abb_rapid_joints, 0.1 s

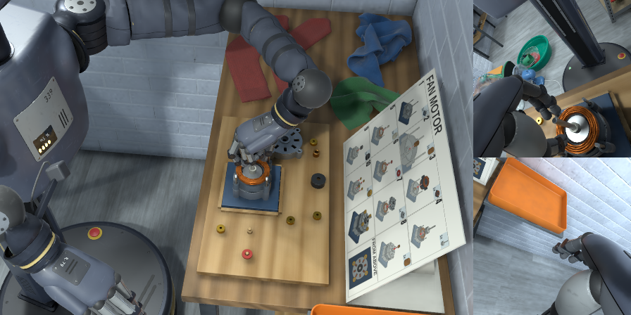R joints 98 76 -65 136 -97 93 -121, 404 -271 277, 0 0 -100, 100 0 0, 96, tips 15 -12 123, 21 106 124, 4 106 125, -13 107 122, -28 104 102. L joints 82 40 -78 87 119 -103 -99, 471 178 136, 3 -1 -100, 87 50 2, 27, tips 15 -27 124, 24 -69 125, 6 -69 125, -10 -41 60, -21 -40 54. Torso joints 631. Camera 721 -523 1049, -24 58 -78, 92 38 0
T_ROB_R: MoveAbsJ [98.2,75.7,-64.5,136.2,-96.6,93.2,-121.2], vmax, fine, tool0;
T_ROB_R: g_MoveTo 96.0;
T_ROB_R: Set_thumb [14.9,-12.0,123.1];
T_ROB_R: Set_index [21.1,105.6,124.2];
T_ROB_R: Set_middle [4.0,106.3,125.3];
T_ROB_R: Set_ring [-12.5,106.7,121.6];
T_ROB_R: Set_little [-28.1,104.3,102.2];
T_ROB_L: MoveAbsJ [82.1,40.3,-77.8,86.5,119.4,-103.0,-98.9], vmax, fine, tool0;
T_ROB_L: g_MoveTo 27.4;
T_ROB_L: Set_thumb [15.4,-26.7,124.0];
T_ROB_L: Set_index [23.6,-68.9,125.3];
T_ROB_L: Set_middle [6.2,-69.4,124.9];
T_ROB_L: Set_ring [-9.7,-41.0,60.4];
T_ROB_L: Set_little [-21.3,-39.7,53.9];
Set_torso [630.8];

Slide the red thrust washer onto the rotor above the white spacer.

T_ROB_R: MoveAbsJ [98.2,75.7,-64.5,136.1,-96.6,93.1,-121.3], vmax, fine, tool0;
T_ROB_L: MoveAbsJ [82.6,35.4,-78.5,83.2,119.1,-101.9,-97.7], vmax, fine, tool0;
T_ROB_L: g_MoveTo 32.6;
T_ROB_L: Set_thumb [15.0,-23.6,123.9];
T_ROB_L: Set_index [23.6,-70.2,125.3];
T_ROB_L: Set_middle [6.1,-70.7,124.9];
T_ROB_L: Set_ring [-9.7,-41.0,64.4];
T_ROB_L: Set_little [-20.7,-39.8,57.3];
